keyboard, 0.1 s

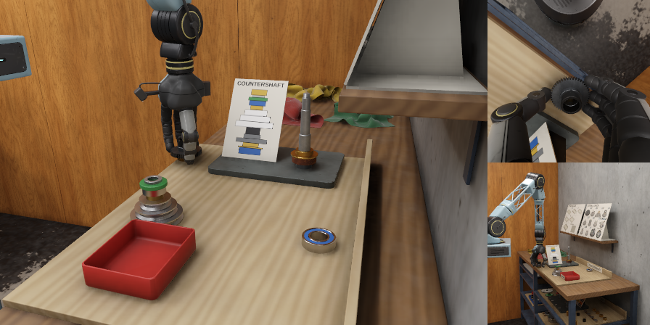R -142 331 941, -1 100 3, -31 -4 95, 69, tips 0 -44 176, 30 36 177, 0 48 178, -30 39 178. Camera 373, -1 37 93, 100 2 0

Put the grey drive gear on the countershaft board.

> d1 z28 thumb 0 -5 0 index 0 2 1 middle 0 2 0 ring 0 2 0
